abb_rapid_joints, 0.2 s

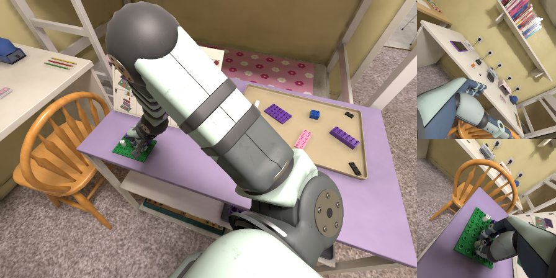R joints 131 -8 -10 112 -18 17 -3, 533 -178 30, 0 4 -100, 99 15 0, 8, tips 12 27 104, 20 47 106, 5 49 105, -8 37 47. L joints 150 39 -21 142 -67 50 17, 501 261 257, 78 -62 9, -61 -73 31, 81, tips 13 10 103, 18 -89 104, 3 -89 105, -11 -90 102. Torso joints 625. Base. Head -47 53. Camera 104 -53 589, 40 -44 -80, -74 -68 0
T_ROB_R: MoveAbsJ [131.0,-8.5,-10.1,111.6,-18.5,17.5,-3.3], vmax, fine, tool0;
T_ROB_R: g_MoveTo 8.2;
T_ROB_R: Set_thumb [12.0,27.5,104.4];
T_ROB_R: Set_index [20.4,47.3,105.9];
T_ROB_R: Set_middle [5.1,49.3,105.4];
T_ROB_R: Set_ring [-8.3,36.5,47.0];
T_ROB_L: MoveAbsJ [149.8,38.6,-20.8,141.7,-67.2,49.6,16.7], vmax, fine, tool0;
T_ROB_L: g_MoveTo 80.6;
T_ROB_L: Set_thumb [12.6,10.3,103.3];
T_ROB_L: Set_index [17.8,-89.0,104.3];
T_ROB_L: Set_middle [3.3,-89.5,105.3];
T_ROB_L: Set_ring [-10.6,-90.1,102.1];
Set_torso [624.7];
Set_base [0.0,0.0,0.0];
Set_head [-47.4,53.2];

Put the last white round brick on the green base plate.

T_ROB_R: MoveAbsJ [130.7,-8.7,-10.0,111.6,-18.1,17.9,-3.2], vmax, fine, tool0;
T_ROB_R: g_MoveTo 0.0;
T_ROB_R: Set_thumb [13.2,38.4,101.2];
T_ROB_R: Set_index [18.5,39.7,103.1];
T_ROB_R: Set_middle [4.9,44.8,103.1];
T_ROB_R: Set_ring [-8.3,36.6,47.0];
Set_base [0.0,-0.1,0.0];
Set_head [-47.3,53.2];
